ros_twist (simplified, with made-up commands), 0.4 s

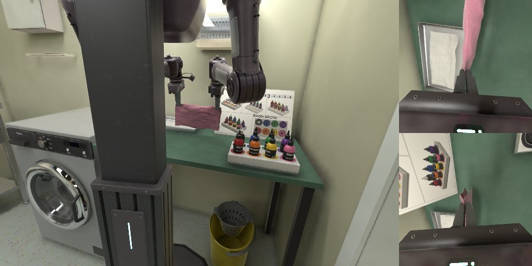R 442 -201 174, 25 -4 -97, -95 19 -25, 2. L 488 13 174, 23 -4 -97, -95 19 -23, 2. Base. Camera -487 -185 343, 94 7 -32, 9 -100 4

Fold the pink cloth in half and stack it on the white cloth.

right_twist: {linear: {x: 0.178, y: 0.112, z: 0.006}, angular: {x: -0.06, y: -0.22, z: -0.04}}
right_gripper: {position: 0.004}
left_twist: {linear: {x: 0.186, y: 0.108, z: 0.003}, angular: {x: -0.06, y: -0.22, z: -0.04}}
left_gripper: {position: 0.000}
cmd_vel: {linear: {x: 0.000, y: 0.000}, angular: {z: 0.000}}
